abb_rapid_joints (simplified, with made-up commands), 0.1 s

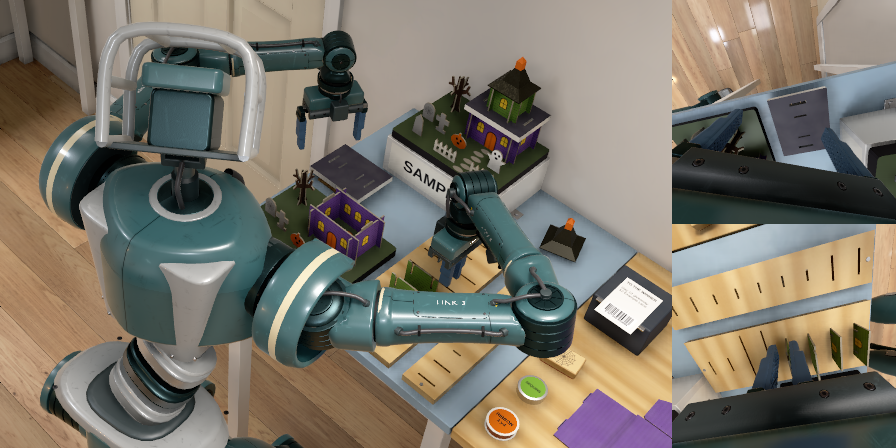R joints 110 63 -112 116 -83 82 -31, 406 -277 92, 0 1 -100, -99 15 0, 16. L joints 88 19 -83 66 86 -94 102, 568 107 90, -1 -1 -100, 82 -57 0, 110. Torso joints 328. Base. Camera -681 -666 1320, 61 36 -71, 58 -81 9
T_ROB_R: MoveAbsJ [110.4,62.6,-112.3,115.6,-83.1,82.2,-30.9], v10, fine, tool0;
T_ROB_R: g_MoveTo 16.4;
T_ROB_L: MoveAbsJ [87.5,19.1,-83.5,65.8,86.2,-94.2,101.9], v10, fine, tool0;
T_ROB_L: g_MoveTo 110.0;
Set_torso [328.3];
Set_base [0.0,0.0,0.0];

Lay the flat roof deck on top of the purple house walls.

T_ROB_L: MoveAbsJ [86.7,15.5,-83.5,61.6,85.2,-93.2,110.1], v200, fine, tool0;
Set_base [-0.1,0.1,0.0];
